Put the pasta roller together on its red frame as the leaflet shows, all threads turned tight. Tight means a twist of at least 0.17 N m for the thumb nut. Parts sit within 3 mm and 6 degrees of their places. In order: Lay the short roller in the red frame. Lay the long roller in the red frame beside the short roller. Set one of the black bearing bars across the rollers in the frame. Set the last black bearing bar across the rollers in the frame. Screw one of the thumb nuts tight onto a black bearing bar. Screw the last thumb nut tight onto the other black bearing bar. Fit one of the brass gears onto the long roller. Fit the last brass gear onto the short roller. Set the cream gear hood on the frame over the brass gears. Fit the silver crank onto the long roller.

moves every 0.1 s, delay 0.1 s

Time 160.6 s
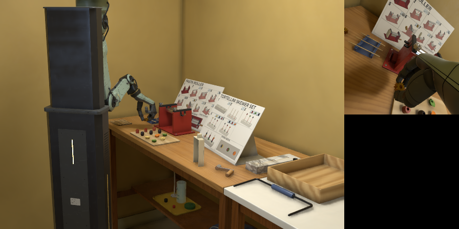C514 R464653865499600499595502531020t520536648i531575649m507574649r487549572e417609771

R510481451497505501500r500501497
R510484450496506501500r500501497
R511486449496506502500
R513488449495506502500
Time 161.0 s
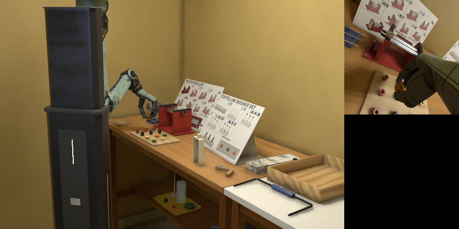C514 R468645843496600496597505524019t520536648i530575649m506574649r487550568e415612758

R514491449494506502500t503536485r500501499
R515494450493506502500
R516497450492506501500
R518499450491506501500
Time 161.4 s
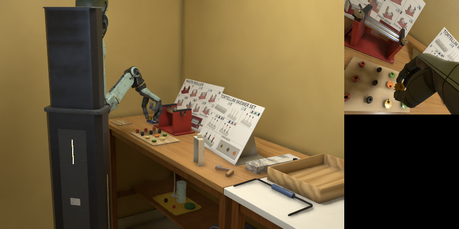C514 R473641823493599490598509516019t520536648i530575649m506574649r487551567e413613749

R518501450490506502500
R518502450490506502500
R517502449490506502500
R516503450489506502500
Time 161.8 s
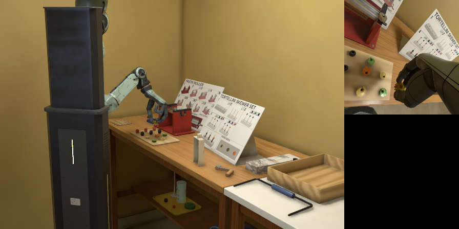C514 R481641798487596477599514504019t520536648i530575649m506574649r487551567e410613743

R516503450489507502500
R515503448489508502500
R512503448489507502500
R509501448489508503500t502536485
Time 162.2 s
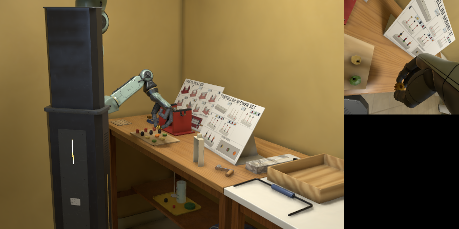C514 R487642775480591464598518491019t520536648i530575649m506574649r487551567e408613742

R506498448490509503500
R503496447490509504500
R499494447490509504500
R497492448491509504500
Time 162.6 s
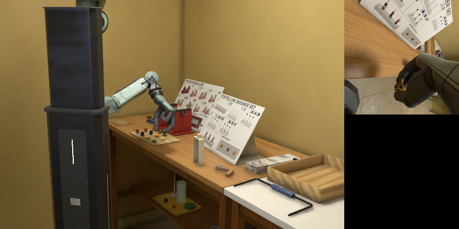C514 R488641751469584456594522475019t519536648i530575649m506574649r487551567e406613742

R495492449491509505500
R495492454492508505500
R496493461493507503500
R497495472495505502500
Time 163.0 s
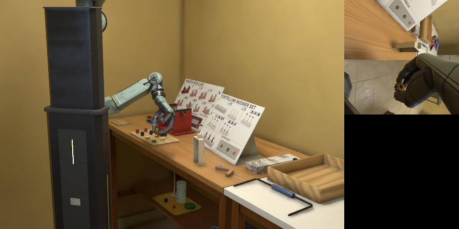C514 R486637730457577452589525461019t519536648i530575649m506574649r487551567e405613743

R497497483496503502500
R499498492
hold
hold
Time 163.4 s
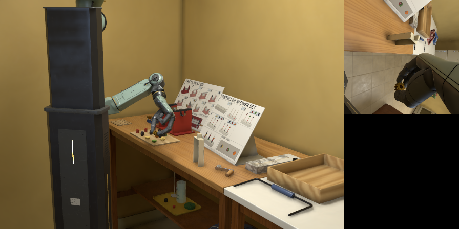C514 R485636723454574451586525456019t519536648i530575649m506574649r487551567e406613743

R500500500
hold
B503500504
B509500511
Rt502536485 B516500519
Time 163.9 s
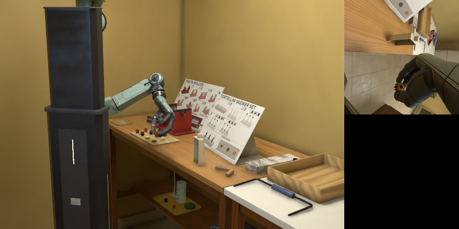C514 R485636725454574450587525457019t519536648i530575649m506574649r487551567e406613744

B522501527
B527501534
B533501539
B538502545
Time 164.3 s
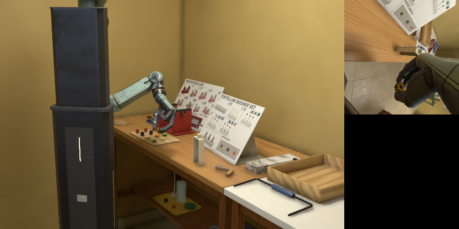C514 R487636742459574446590525465019t518536648i530575649m506575650r487551567e406613753

B542502552
B546502555
R499500502 B549503558
B551503562
